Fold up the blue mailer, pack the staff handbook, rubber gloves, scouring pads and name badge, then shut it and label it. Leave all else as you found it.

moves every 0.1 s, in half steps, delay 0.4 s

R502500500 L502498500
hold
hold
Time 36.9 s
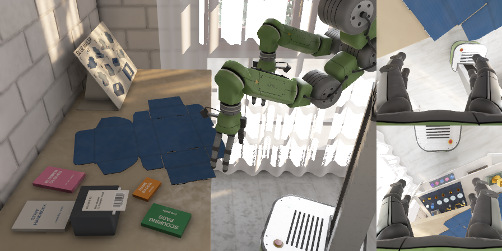C533 R572663552500600500457500410126t518426647i518574647m482574647r482426647e645618572 L528663458500600500542500591126t518574647i518426647m482426647r482574647e598621481

R502498500
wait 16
Re500498500 Le496514499
hold
hold
hold
hold
B501499502
B504497509
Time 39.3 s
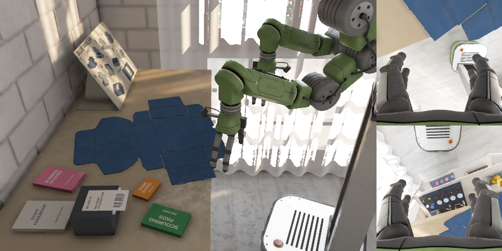C533 R572662552500600500457500410126t518426647i518574647m482574647r482426647e645618572 L528663458500600500542500591126t518574647i518426647m482426647r482574647e598623481

B509494521
B514490535
B519487547
B524484557
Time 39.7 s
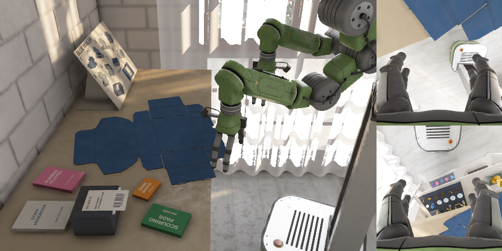C533 R572662552500600500458500409126t518426647i518574647m482574647r482426647e644618573 L528663457500600500541500591126t518574647i518426647m482426647r482574647e598623481

B528482566
B531481572
B533480576
B533479579
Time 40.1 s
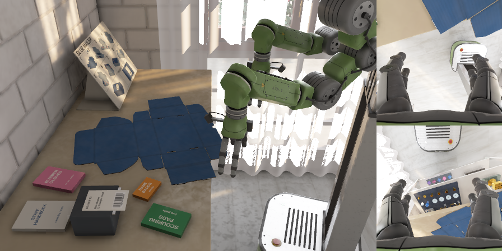C533 R564662550500600500470500405126t518426647i518574647m482574647r482426647e632618580 L533663451500600500529500596126t518574647i518426647m482426647r482574647e598623483

B533479578
B532480575
B529482569
B526484563
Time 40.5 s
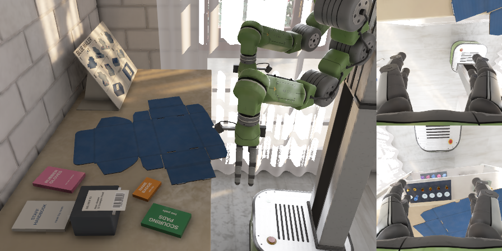C533 R550663544500600500492500400126t518426647i518574647m482574647r482426647e610618588 L541663441500600500507500600126t518574647i518426647m482426647r482574647e598623487

B522485553
B518488542
B512492530
B507495517
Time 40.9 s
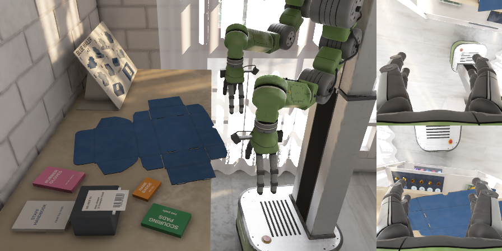C533 R537663536500600500515500401126t518426647i518574647m482574647r482426647e588618592 L552663433500600500485500599126t518574647i518426647m482426647r482574647e598623490

hold
hold
hold
hold
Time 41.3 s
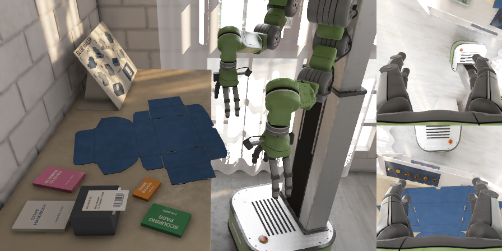C533 R533663532500600500522500402126t518426647i518574647m482574647r482426647e578618592 L556663430500600500477500597126t518574647i518426647m482426647r482574647e597623491

hold
hold
hold
hold
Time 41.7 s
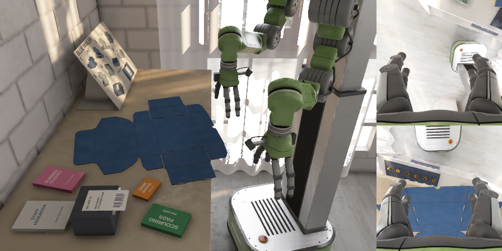C533 R534662532500600500522500402126t518426647i518574647m482574647r482426647e578618592 L556663430500600500477500597126t518574647i518426647m482426647r482574647e597623491

hold
R481502510t500505500i500495500m500495500r500505500 L473502518495504505500t500495500i500505500m500505500r500495500
R456504518t500510500i500490500m500490500r500510500e486510488 L442506533490514508500t500489500i500511500m500511500r500489500e502506515
R432506526498500500500t500511500i500489500m500489500r500511500e490508491 L426508539488548505500t500489500i500512500m500512500r500488500e498512510
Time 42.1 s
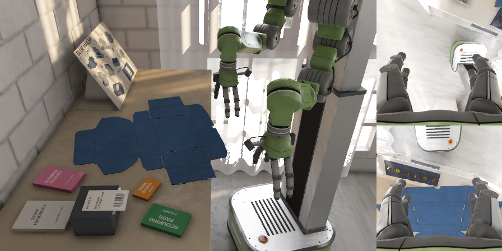C533 R533663532500600500522500402126t518426647i518574647m482574647r482426647e578618592 L556663430500600500477500597126t518574647i518426647m482426647r482574647e597623491

R418508531496500499500t500509500i500489500m500489500r500511500 L422506540489584503500t500491500i500511500m500511500r500489500
R413508534496500499500t500507500i500489500m500489500r500511500 L422506540491600502500t500493500i500511500m500511500r500489500
R411508533496500501500t500505500i500489500m500489500r500511500 L422508540494604500500t500495500i500511500m500511500r500489500
R413508534496500501500t500505500i500489500m500489500r500511500 L424508539494604500500t500495500i500511500m500511500r500489500
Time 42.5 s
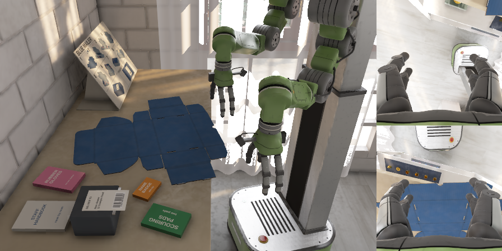C533 R525663535500600499522499402112t518436647i518564647m482564647r482436647e576619590 L546664435497600495493505600112t518564647i518436647m482436647r482564647e597625493

R415508534496500501500t500506500i500489499m500489499r500511499 L424506541495604503500t500494500i500511498m500511498r500489498
R413508534494500500500t500508500i500489494m500489494r500511494 L424506541497606503500t500492499i500511493m500511493r500489493
R413508534494500500500t500509500i500488489m500488489r500512489 L424506539497606503500t500491500i500512488m500512488r500488488
R413508534496500501500t500509497i500488485m500488485r500512485 L424506539497604503500t500491497i500512486m500512486r500488486
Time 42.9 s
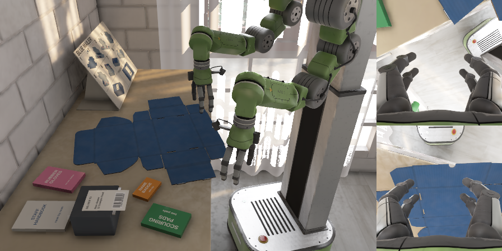C533 R506666541502600496522496403091t518444647i518551647m482551647r482449647e568619586 L529666443492599493563511577090t518556647i518449647m482449647r482550647e592629491

R416508532495500503500t500509494i500496493m500496493r500504493 L424508539497604503500t500491494i500504493m500504493r500496493
R413508534495500503500t500509490i500497494m500497494r500503494 L422506538497604505500t500491490i500503495m500503495r500497495
R415508534496500501500t500509488 L422506538497604505500t500490488i500501498m500501498r500499498
R413506534494500500500t500510494i500497499m500497499r500503499 L422506540496604507500t500491495i500504499m500504499r500496499
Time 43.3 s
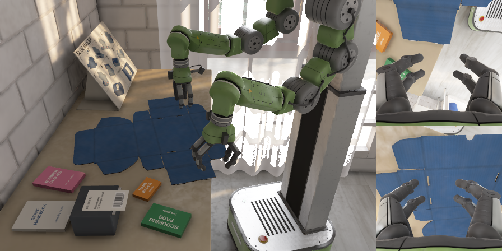C533 R488668548503600492522492403063t518455646i518534636m482534636r482466636e555618584 L512667452487599499599513511063t518545646i518466635m482466635r482534635e584630488

R414508532t500509500i500488495m500488495r500512495 L422506540496604507500t500492501i500513495m500513495r500487495
R413508534495500503500t500498501i500500499m500500499r500500499 L422506540497604505500t500503501i500500499m500500499r500500499
R418510531t500499496i500502500m500502500r500498500 L419508542495596503500t500500495i500497500m500497500r500503500
R433522522t500498496i500506502m500506502r500494502 L412516546499564498500t500501495i500493502m500493502r500507502
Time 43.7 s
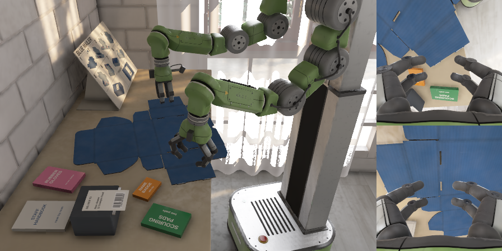C533 R469670555504599489522488403048t518467634i518531631m482531631r482469631e540616583 L495669460487599507578515440047t518532634i518469631m482469631r482531631e571630485

R451538512 L409526549502530490500
R477546502t500500499 L441542539502508492500t500500499
R496542493 L478552521
R506524491t500501499 L502538509
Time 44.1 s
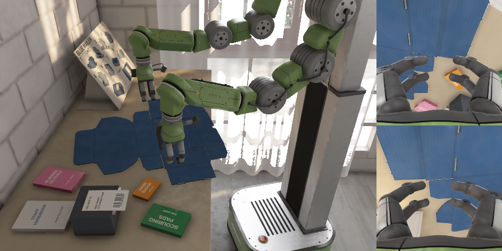C533 R450674561504599486523486404045t518469632i518530630m482530630r482470630e525611584 L474673470494599513524514404045t518531631i518470630m482470630r482530630e554625484

hold
hold
L504500499500500500500
hold
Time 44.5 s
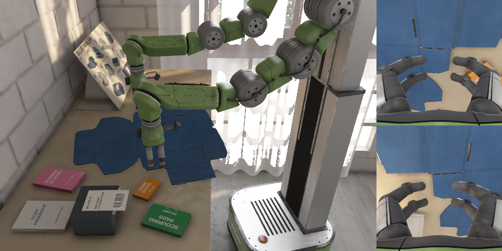C533 R448681561503599486522486404046t518469631i518531630m482531630r482469630e522613584 L468681474498599513522514403046t518531631i518469630m482469630r482531630e546621485

hold
R502500500
hold
L504496501
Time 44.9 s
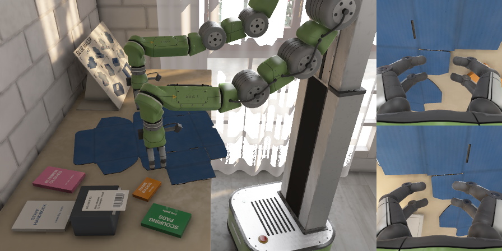C533 R448681560503599486523486404045t518469631i518531630m482531630r482469630e523613584 L469682474497599513522514403046t518531631i518469630m482469630r482531630e546622485

L506494501
hold
hold
hold
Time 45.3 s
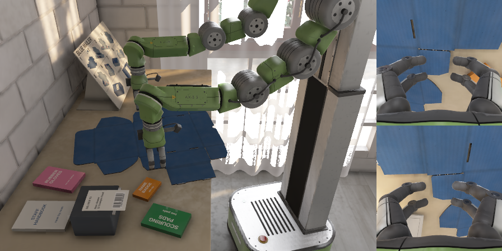C533 R448681560503599486522486404045t518469631i518531630m482531630r482469630e523613584 L469681474497599513522514403046t518531631i518469630m482469630r482531630e546622485

R503514497e491488496 L492512541516500504500e495486503
R504528493e489490495 L483524574529498507500e494488507
R504530493500500500500e489498495 L491518545521498505500e496494499
R503524497e493506496 L505508497510500502500e499502489
R500512498e494502499 L510498469e500498484
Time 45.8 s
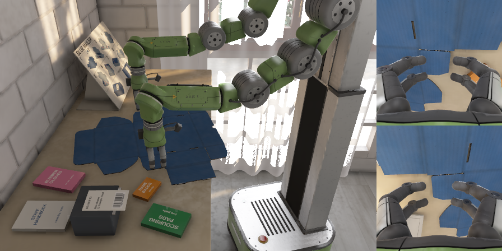C533 R448683560503599486523486404045t518469631i518531630m482531630r482469630e522612584 L469682477496598517522518404046t518531631i518469630m482469630r482531630e546621485

R504510499e494500499 L512498462e501496482
Re496502499 L512498462e498498483
L511500466496500499500
L506512485484500496500
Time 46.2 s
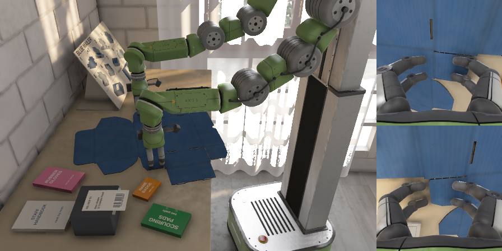C533 R448688559503599487523486404045t518469631i518531630m482531630r482469630e521612583 L467685482494596527522528406046t518531631i518469630m482469630r482531630e547621484

Rt500499501 L500520500473500493500
L500520506478500497500
Rr500500501 L501510504490500499500
hold
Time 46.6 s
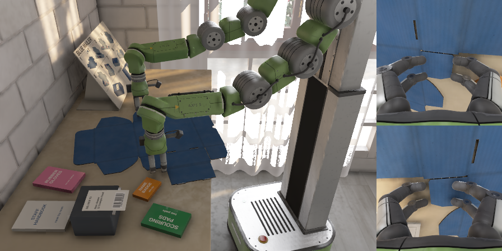C533 R448688559503599487523487404045t518469630i518531630m482531630r482469630e521613583 L469685474494597525522526406046t518531631i518469630m482469630r482531630e547621482

hold
R506502493 L502502500
R507502487 L501500502
R508502484497500497500t500499501 L500500508504500501500r500500501
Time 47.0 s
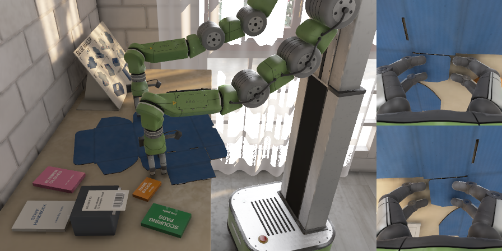C533 R448688559503599487523487404045t518470630i518531630m482531630r482469630e521613583 L469688474497599513522514404046t518531630i518469630m482469630r482531630e546621485

R508500485492500498500 L499498512506500501500
R507498489488500497500 L499498510512500503500
R506498491484500496500 L502496509516500504500
R506498493483500496500t500503500 L500496506518500502500i500503499m500503499r500496499
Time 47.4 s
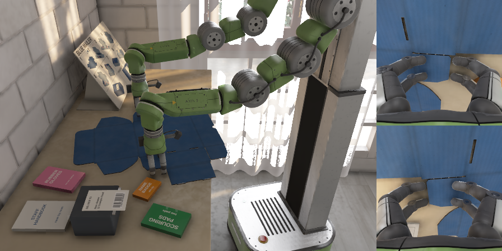C533 R449688557503599487523487404046t518469631i518531630m482531630r482469631e521613582 L469688474497599513523514404046t518531630i518469630m482469630r482531630e546621485

R505496495484500496500i500497499m500497499r500504499 L501494504516500502500t500495499i500506499m500506499r500492498
R505492495488500497500t500507498i500494498m500494498r500508498 L500490506512500503500t500494499r500492498
R506486493t500507498 L500484508
R507478489 L499478512
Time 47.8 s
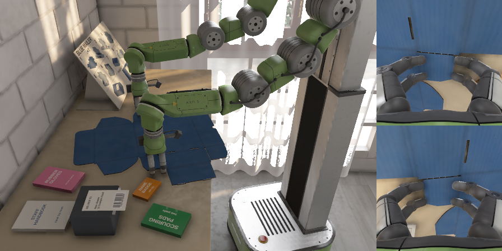C533 R449687556505598479522479405050t518465631i518531630m482531630r482466631e521613584 L469687476495598521522521405049t518534631i518469630m482469630r482534631e546621483

R509474488i500499500m500499500 L500474515t500495499i500499500m500499500r500494499
R510472484r500507499 L499470518t500496499i500498500m500498500r500495499
R509472480t500505499i500502501m500502501r500505499 L498470522t500497499i500497500m500497500r500496499
R510470476t500504500i500503501m500503501r500504500 L497470528r500497499
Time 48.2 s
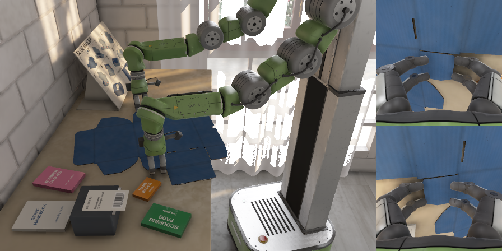C533 R449685556506596474522473406044t518465632i518526629m482526629r482466631e521612585 L468685475494596526522527406043t518534631i518474629m482474629r482533631e547620482

R512472470r500503500 L497472530i500498501m500498501
R511474464i500502501m500502501 L493474535t500496500
R511480466t500504500i500502501m500502501r500503500 L494478533r500495500
R505496497 L501496504
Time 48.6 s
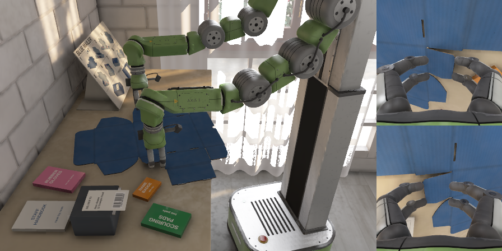C533 R449678554505596474522473406045t518465631i518527629m482527629r482467631e522611584 L468678478493596526522526406047t518535631i518472630m482472630r482534631e547619483

R496518532t500504500r500503500 L510518468t500497500i500501500m500501500r500496500
R492540548 L512540452
R493550546t500500499i500502500m500502500r500500499 L511548457i500498500m500498500r500501500
R500554525r500499500 L509552480
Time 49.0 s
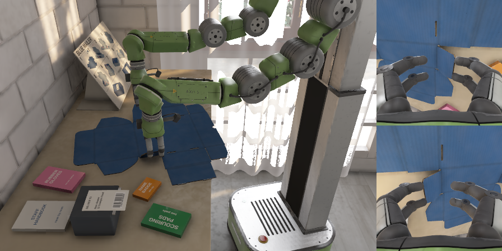C533 R450672549505596474522473406046t518466631i518529630m482529630r482468630e522610582 L467672482493596526522527406046t518533630i518471630m482471630r482532630e546618484

R506546501r500499500 L506544501
R510524478 L498524524
R512502462 L494502540
R511474457 L494474542
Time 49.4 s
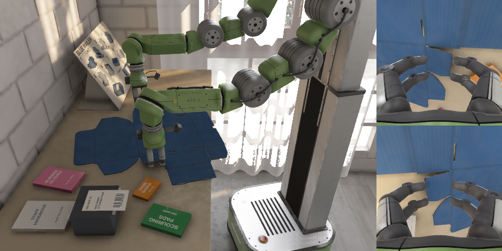C533 R448682558507596473522472406044t518469630i518530630m482530630r482469630e521612586 L469682473494596527522528407044t518531630i518471630m482471630r482530630e547620480

R512452460 L494452542
R513444456 L493444546
R515452450t500501501 L493452554
R515466440r500501500 L489466561
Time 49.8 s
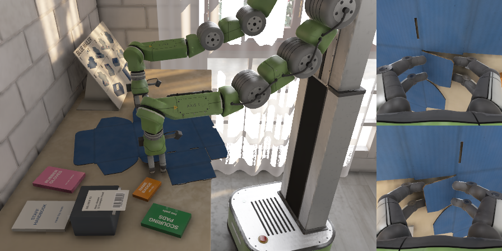C533 R450686552506596473522472406046t518469630i518531630m482531630r482469630e522613583 L468686479494596527522528406045t518531630i518469630m482469630r482531630e547620483

R516480438e497484470 L485484566
R510492459 L484504572e484496529
L486524573e484504529
Re494492499 L491540562
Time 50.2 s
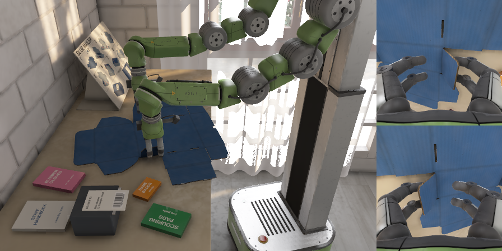C533 R452675542506596473522472406046t518468631i518531630m482531630r482468630e524612579 L466675489493596527522528406046t518531630i518469630m482469630r482531630e546618488

L493544546
R504498501 L498538526
Rt500501499 L501528511
L502512500r500499501
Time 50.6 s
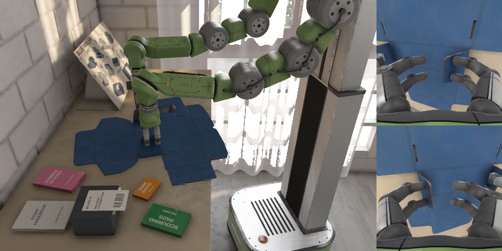C533 R454674535506596473522473406046t518469631i518531630m482531630r482469630e524610576 L462678504494596527522528406046t518531630i518469630m482469630r482532630e543618494

R503498497 L504502499t500501501
R503500488 L507482489
R505506479 L510460478
R511516464 L510448459r500501501
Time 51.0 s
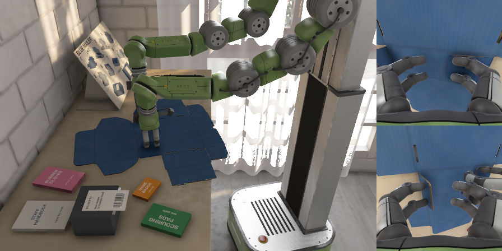C533 R454674536506596473522472406046t518469631i518531630m482531630r482469630e524610576 L461684508494596527522527406045t518530630i518469630m482469630r482531629e542618496

R514528452 L515456450
R516540453 L512472460r500501500
R511544464 L508486477
R507536479t500499500 L504494491r500500499
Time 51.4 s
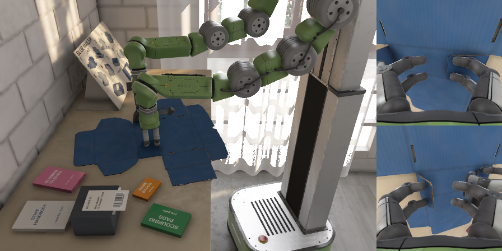C533 R454675532506596473522472406045t518469630i518531630m482531630r482469630e524610574 L462679505493596527522528406046t518531631i518469630m482469630r482530631e544618494

R504522491e496512493 L502498500e494494499
Re499512498
R505500503r500499501 L501500504i500498501m500498501
R501470521t500499501 L502500499
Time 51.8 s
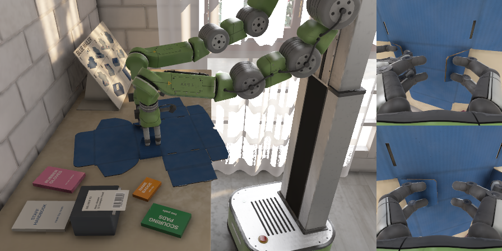C533 R456683523507596473522472406045t518470630i518531630m482531630r482469630e523612570 L464674498493596527522528407045t518531631i518470630m482470630r482531631e545617491

R493440544 L506494485
R486436563t500500501r500499501 L513480456i500499500m500499500
R487452575 L520462429
R486462579 L533452418i500500499m500500499
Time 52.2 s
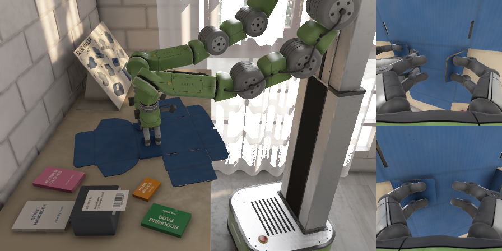C533 R457683524507596473522472406045t518469630i518531630m482531630r482470630e524613571 L463674498493596527522528407046t518531631i518469631m482469631r482531630e544617491

R487462577 L548458425
R498458582 L574482442
R517458587 L601510461
R548480586e511496521 L617528486497500497500e588560512
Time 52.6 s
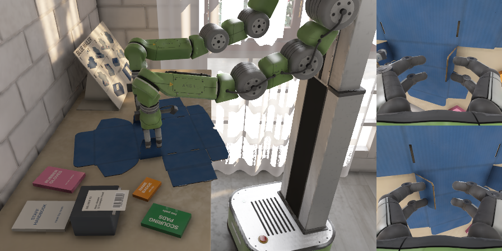C533 R454673536506596473522472406046t518469631i518531630m482531630r482469631e524612578 L466669487493596527522528407047t518531631i518468631m482468631r482531630e547616486

R579508580e569528536 L618532505495500497500e591558523
R599528564504500501500e594548530 L615536519493502496500e595548530
R608534548506500500500 L613540525493502496500e598540535
R611536532509500498500 L610548530491500496500
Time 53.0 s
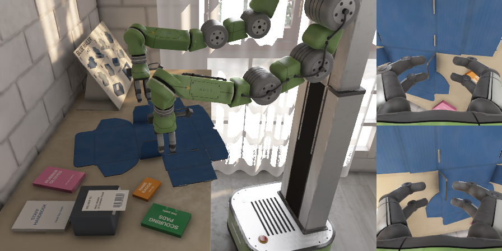C533 R454665553506596473522472407046t518469631i518531630m482531630r482469631e529611586 L483667476493596527522528407047t518531631i518469630m482469630r482531630e562623485

R613542525508500500500 L602554528491500496500
R612548522510500501500 L582550525491500496500
R605550518510498501500 L557538519493500496500
R583546513510498501500 L530522512
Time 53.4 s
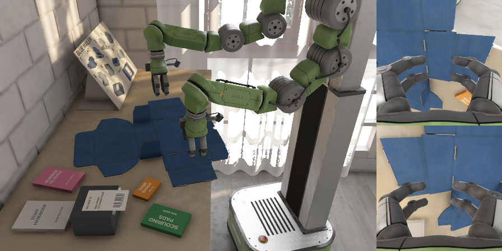C533 R477671567505597476522475406046t518469631i518531630m482531630r482469631e550620591 L510676481494598520522521405047t518531631i518469630m482469630r482531630e584633492

R560540507508500500500
R532524504
R512508501502500499500
R502500500
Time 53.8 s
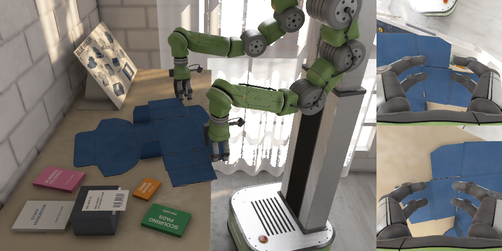C533 R496680571503598482522481404046t518469631i518531630m482531630r482469631e572626594 L522684484496599515523516404047t518531631i518469630m482469630r482531630e597637497

hold
hold
hold
R504498501 L502500500
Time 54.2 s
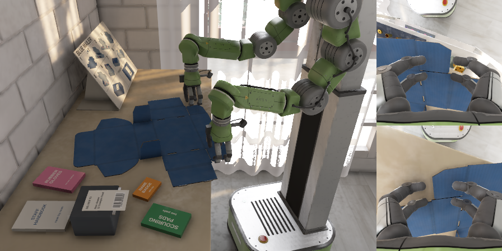C533 R502684571503599485522484404046t518469631i518531630m482531630r482469631e576627594 L522684485496599515523516404047t518531631i518469630m482469630r482531630e597637497

R504498501 L500502500
hold
hold
hold
R502514492500498500500 L505512497
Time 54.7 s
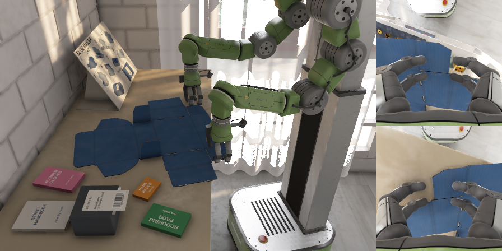C533 R502684572504599485522484404046t518469631i518531630m482531630r482469631e576627594 L522684485496599515523516404047t518531631i518469630m482469630r482531630e597637497

R501526486 L507524496
R502522484 L503518503
R504506484 L499506510
R508502485496500499500 L499500514502498500500
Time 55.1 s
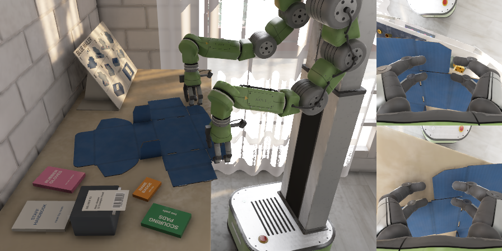C533 R502685571504599485523484404046t518469631i518531630m482531630r482469631e576627594 L522686484496599515523516404047t518531631i518469630m482469630r482531630e597637497

R507500487492500498500 L500498515506500501500
R504498491486500497500 L499494510514500503500
R504496493481500495500r500501500 L500494508519500505500
R503496495479500495500t500504499r500503499 L501494504521500505500t500496499r500497500
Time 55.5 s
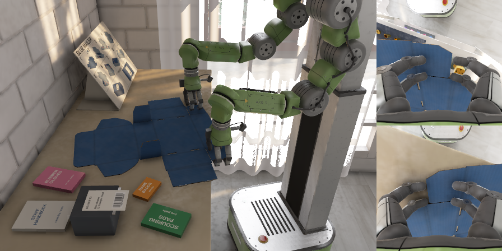C533 R503688568504599484523484404047t518468631i518531630m482531630r482469631e575628594 L522688486496599516523517404047t518532631i518469630m482469630r482532630e598638497

R503494497479500495500 L501492504519500505500r500495500
R503490495t500506499r500505499 L499488506t500494499
R504486493t500507499 L498484508r500493499
R506478491t500508498r500506499 L499478510502500500500t500493498
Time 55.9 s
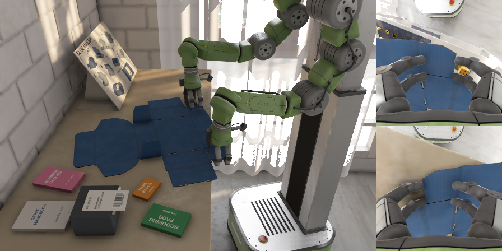C533 R503686567507596473522472407050t518465631i518531630m482531630r482466631e575629594 L522687487493596528522529407050t518535631i518469630m482469630r482535631e598637497

R507474489 L501476513t500492498r500492499
R508472485t500509497r500507498 L500474516t500491497
R509472482t500510498r500507498 L497472520r500492499
R508472475500500500500t500510498r500508499 L496472526500500500500t500491498r500492499
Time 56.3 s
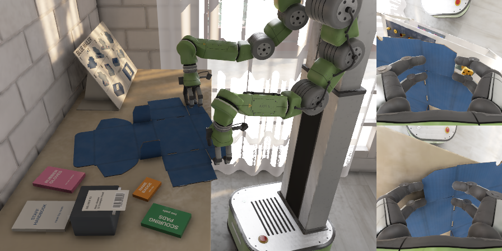C533 R503684567508595470522469408050t518465632i518531630m482531630r482466631e574628594 L522684487493595531522531408050t518535632i518469630m482469630r482535631e597636497

R510472469502500500500 L495474530498500500500r500493499
R511476464502500500500t500509499 L493478535497500497500r500494500
R511484466502500499500 L494484532497500497500r500496501
R503500497 L502498500
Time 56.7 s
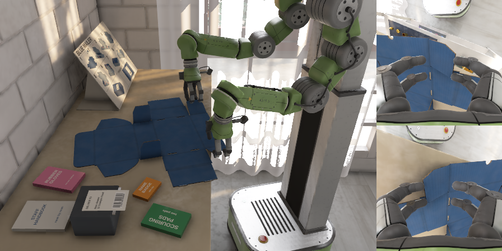C533 R503677565507595471522470407047t518467630i518531630m482531630r482468630e574626594 L522677489492595529522530407047t518531630i518469630m482469630r482531629e597634497

R496518534t500502501r500499502 L509516465t500500501r500501502
R489534551t500496501r500496501 L511534449t500503501r500503501
R493552544t500494502r500495501 L513552456t500505502r500505501
R498554522 L509554480t500505501
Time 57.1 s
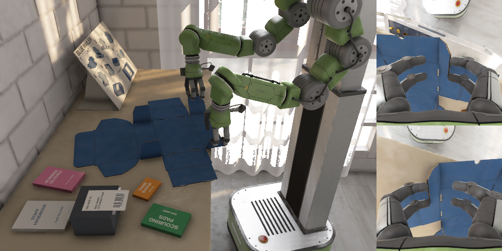C533 R504674562507596473522472407039t518476629i518531630m482531630r482474630e574625594 L521674492494596526523527406040t518525629i518469630m482469630r482526630e596632497

R502546500501500502500t500497501e502508500 L503546503e506524501
R508526477 L496526524
R511504464t500499500 L493504537
R513474458 L492474541
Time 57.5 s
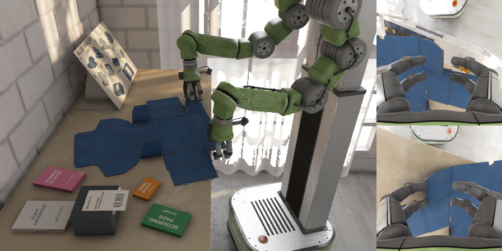C533 R502683569507596472522471407044t518471631i518531630m482531630r482470630e574628594 L523683485494596528523528407045t518530631i518469630m482469630r482530631e597635496

R512454460 L494452542
R511446455 L493446546
R513452450 L489454551
R515466442 L487468561
